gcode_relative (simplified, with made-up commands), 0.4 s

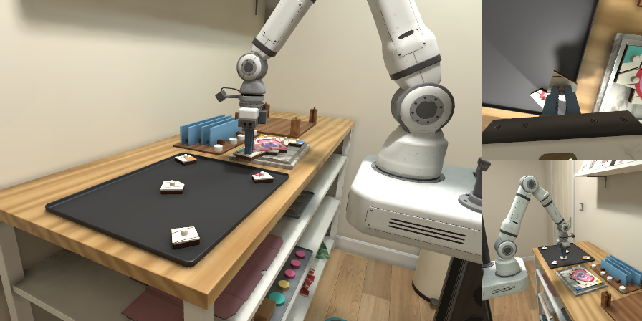R 463 74 956, -1 1 -100, 27 -96 -1, 11. Base. Camera 107 847 1200, 42 -85 -31, -89 -45 4

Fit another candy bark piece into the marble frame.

G91 G1 X-6.2 Y-88.1 Z-1.0 A0.1 B-0.1 C8.3 S0.1
